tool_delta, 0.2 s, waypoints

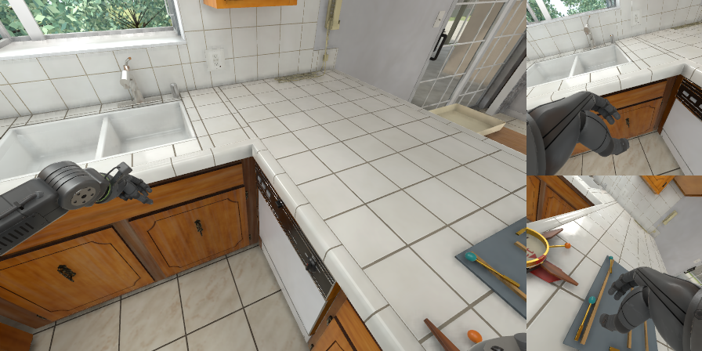R 636 397 6, 0 100 0, -24 0 97, 32, tips 13 17 104, 20 61 105, 5 62 106, -8 34 55, -18 32 50. L -313 438 404, 45 88 17, 52 -10 -85, 32, tips 13 -17 105, 20 -61 105, 5 -62 105, -8 -34 55, -18 -33 50. Base. Head -14 42. Camera 553, 0 67 74, 100 0 0

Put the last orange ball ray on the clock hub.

R500499500500500500501t500500500r500500500l500500500 L500500500500500500499t499501500i500500500m500500500r500500500l500500500 B509481553
